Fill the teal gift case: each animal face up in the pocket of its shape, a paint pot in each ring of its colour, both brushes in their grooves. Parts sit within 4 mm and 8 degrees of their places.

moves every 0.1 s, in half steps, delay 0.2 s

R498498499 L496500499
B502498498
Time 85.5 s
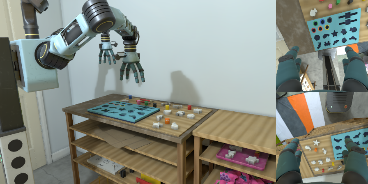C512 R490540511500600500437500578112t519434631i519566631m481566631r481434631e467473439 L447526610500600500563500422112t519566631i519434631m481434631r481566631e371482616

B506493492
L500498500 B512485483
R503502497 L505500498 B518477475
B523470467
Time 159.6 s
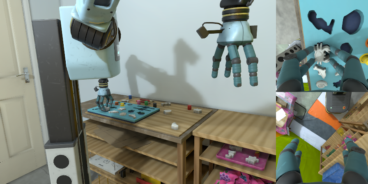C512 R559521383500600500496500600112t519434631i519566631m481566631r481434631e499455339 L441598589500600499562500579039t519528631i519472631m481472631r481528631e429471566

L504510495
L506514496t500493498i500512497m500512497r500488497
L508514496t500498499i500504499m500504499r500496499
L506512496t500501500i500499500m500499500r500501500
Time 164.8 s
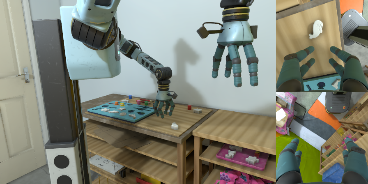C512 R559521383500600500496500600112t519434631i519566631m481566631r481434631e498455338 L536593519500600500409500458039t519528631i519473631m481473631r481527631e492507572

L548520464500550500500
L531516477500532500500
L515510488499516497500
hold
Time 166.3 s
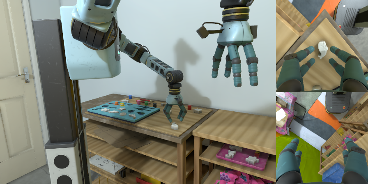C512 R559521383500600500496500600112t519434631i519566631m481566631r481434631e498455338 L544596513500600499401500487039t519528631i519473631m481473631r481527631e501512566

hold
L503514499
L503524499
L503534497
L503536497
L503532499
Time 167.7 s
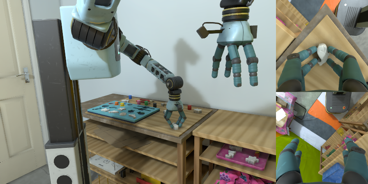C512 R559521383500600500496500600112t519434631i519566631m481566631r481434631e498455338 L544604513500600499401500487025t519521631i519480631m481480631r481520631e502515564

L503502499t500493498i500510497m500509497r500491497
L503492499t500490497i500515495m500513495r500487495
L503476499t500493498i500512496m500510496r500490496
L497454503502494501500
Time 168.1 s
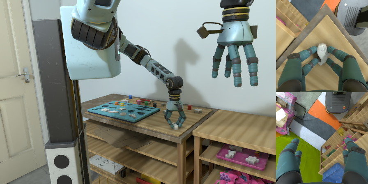C512 R559521383500600500496500600112t519434631i519566631m481566631r481434631e498455338 L544603513500600499401500487023t519520631i519481631m481482631r481518631e502515564

L490440509501484503500
L477450524499466502500t499493498i500512496m500510497r500489497
L464470538500448500500t499492497i500514495m500511496r500488496
L449490550500432500500t500491497i500515494m500513495r500486495
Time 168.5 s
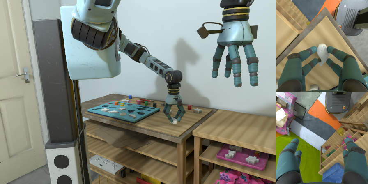C512 R559521383500600500496500600112t519434631i519566631m481566631r481434631e498455338 L542593515500600499403500478023t519519631i519481631m481482630r481518630e499511568

L444498557499424502500t500490497i500516494m500514495
L442502558501420503500r500486495
L442504558501420503500
L442504558501418503500
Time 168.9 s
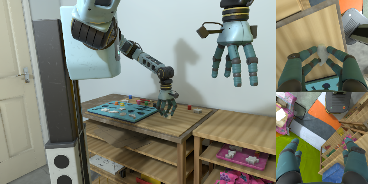C512 R558521383500600500496500600112t519434631i519566631m481566631r481434631e498455338 L532592526501600499423500436022t519519630i519481631m481483630r481518630e487505575

L439502560499418502500
L439502560500418500500
L441502560500420500500
L441502560502420501500
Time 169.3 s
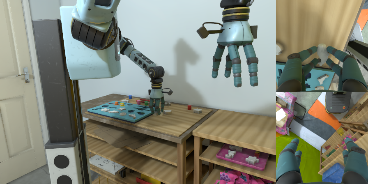C512 R559521383500600500496500600112t519434631i519566631m481566631r481434631e498455338 L520592537501600499465500406022t519519630i519481631m481483630r481518630e475497579

L442502558501420503500
L442504558501418503500e432440500
L442502558499418502500e432444494
L440502558500420500500
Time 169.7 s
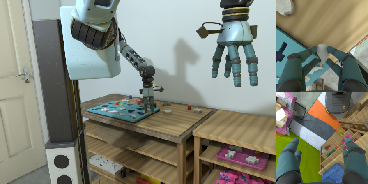C512 R559521383500600500496500600112t519434631i519566631m481566631r481434631e499456338 L509592548500600500516500401022t519519630i519481631m481483630r481518630e464487580

L439502560500420500500
L439502560501420503500
L441502560501420503500
L442502558501420503500
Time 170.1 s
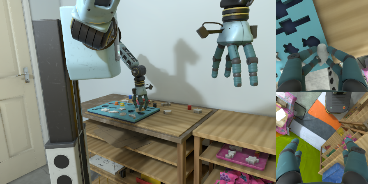C512 R558521383500600500496500600112t519434631i519566631m481566631r481434631e499456338 L497592559501600500563499422022t519519630i519481631m481483630r481518630e454479578

L442502558502420501500e450464481
L440502558502420501500e452470479
L440502558500420500500e458474479
L440504558500420500500e464476481
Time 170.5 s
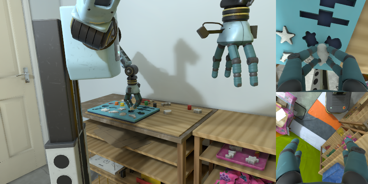C512 R559521383500600500496500600112t519434631i519566631m481566631r481434631e499455338 L486592571500600500593500464022t519519630i519481631m481483630r481518630e446473575

L441502556499418502500e470480483
L441502556499418502500e474486485
L443502556501420503500e473492486
L443502556502420501500
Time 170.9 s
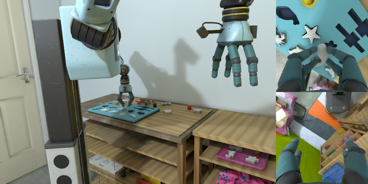C512 R558521383500600500496500600112t519434631i519566631m481566631r481434631e499455338 L474592582500600499599500516022t519519630i519481631m481483630r481518630e441470572

L441502556502420501500
L440502558502420501500
L443500556502422501500
L448504552502428501500
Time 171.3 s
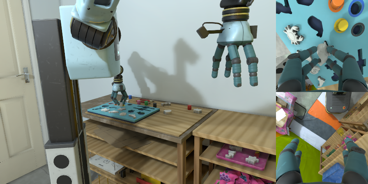C512 R558521383500600500496500600112t519434631i519566631m481566631r481434631e499455338 L462592593500600500578500563022t519519630i519481631m481483630r481518630e437469570

L455510544499436502500
L471522530499454502500
L484530516502474501500e487538502
L496526505502488501500e490536503
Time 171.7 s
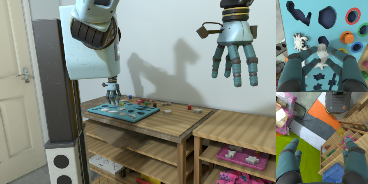C512 R558521383500600500496500600112t519434631i519566631m481566631r481434631e499455338 L453594602500600500546500589022t519519630i519481631m481483630r481518630e435471570

L501518498e493526502
Le496516501
hold
hold
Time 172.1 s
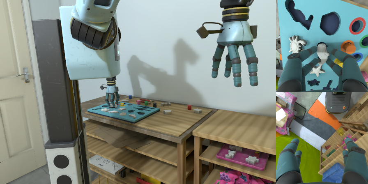C512 R559521383500600500496500600112t519434631i519566631m481566631r481434631e499455338 L452598603500600500541500591022t519519630i519481631m481483630r481518630e436475571

hold
L503500497
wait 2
L503502497500502500500
L503506497500504500500
L503512497
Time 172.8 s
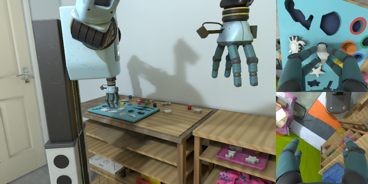C512 R559521383500600500496500600112t519434631i519566631m481566631r481434631e499456339 L452598603500600500541500591022t519519630i519481631m481483630r481518630e436475571

L503514497t500495499i500508498m500507498r500492498
L503512497t500499500i500499500m500499500r500499500
L504508495t500502500i500498500m500498500r500502500
Lt500504500i500496500m500496500r500504500
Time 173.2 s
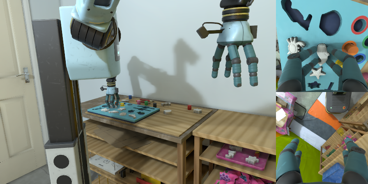C512 R559521383500600500496500600112t519434631i519566631m481566631r481434631e499456339 L452601603500600500543500590023t519520631i519481631m481482630r481518631e436477571

Lt500506500i500495500m500494500r500507500
Lt500507500i500493500m500493500r500508500
Lt499507500i500493500m500495500r500506500
Lr500505500
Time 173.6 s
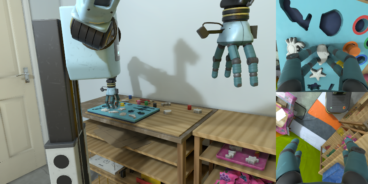C512 R559521383500600500496500600112t519434631i519566631m481566631r481434631e499455339 L452601603500600500543500590032t519525631i519476631m481476631r481524631e437477572

L503494497i500496500
L506484496t500502500r500502500
L515460493500504500500t500502500
L534430488500512500500i500498500m500498500r500501500
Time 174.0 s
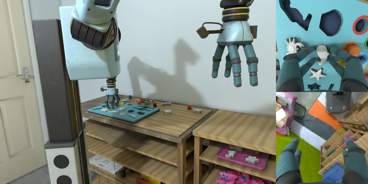C512 R559521383500600500496500600112t519434631i519566631m481566631r481434631e499456339 L452600603500600500543500590042t518529631i519471631m481474631r481528631e436477571

L561406483502524501500m500496500r500502500
L593394475502536501500m500495500r500503500e487450476
L619392469500546500500e492460480
L632392467500550500500e494474485
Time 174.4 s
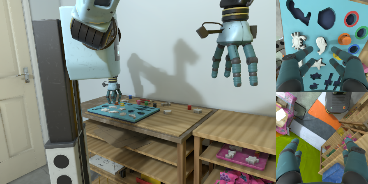C512 R558521383500600500496500600112t519434631i519566631m481566631r481434631e499455339 L461585601500600500554500584045t518531631i519470630m481471631r481530631e435466568

L637396464500552500500
L639402465500554500500i500499501
L639422463498554499500
L639452463498554499500
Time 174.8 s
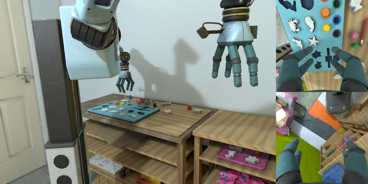C512 R559521383500600500496500600112t519434631i519566631m481566631r481434631e499455339 L485566596500600501578500562045t518531631i519469631m481469631r481531631e437460566

L639478463498554499500e552548541
L639494463498554499500
L639500465501554498500
L637502464501554498500
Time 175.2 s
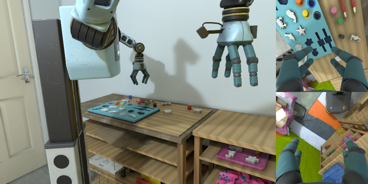C512 R559521383500600500496500600112t519434631i519566631m481566631r481434631e499456339 L510559590499600500595501532046t518531631i519468631m481469631r481531631e447468574

L638502463501552498500
L638502463501552498500
L637502464501552498500
L637502464501554498500
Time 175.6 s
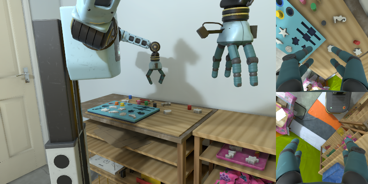C512 R559521383500600500496500600112t519434631i519566631m481566631r481434631e498456338 L535559584500600500600500498046t518531631i519469631m481469631r481531631e464483580

L637502464501554498500
L637502464501554498500e610562468
L637504464503552499500e615546455
L637502464503552499500
